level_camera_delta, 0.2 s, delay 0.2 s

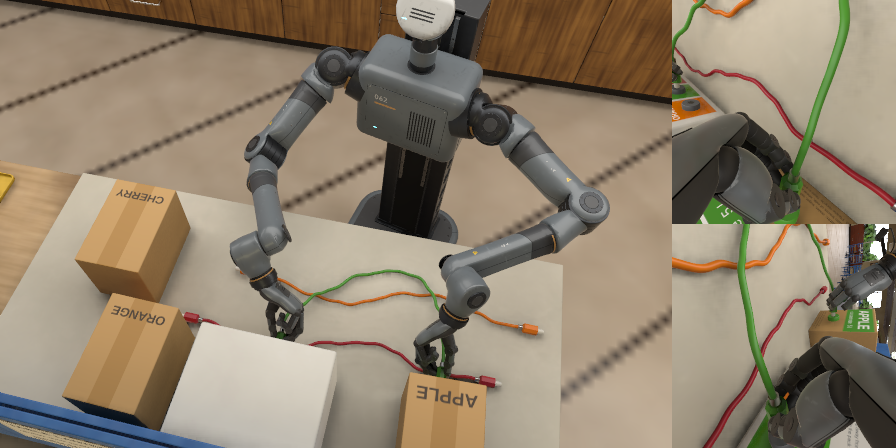R -127 1288 509, -19 74 -65, 98 11 -16, 14, tips 15 31 123, 25 62 125, 6 60 125, -14 43 56. L 238 1289 426, 20 66 -73, 85 -48 -21, 14, tips 15 -30 124, 25 -61 125, 6 -60 125, -14 -43 57. Base. Camera 1359, 0 84 54, 100 0 0

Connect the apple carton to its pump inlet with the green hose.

R495500488500500500486t508541479i498474488m500476486r500500500 L501500487500500500486t508457479i498525488m500523486r500500500 B500500500
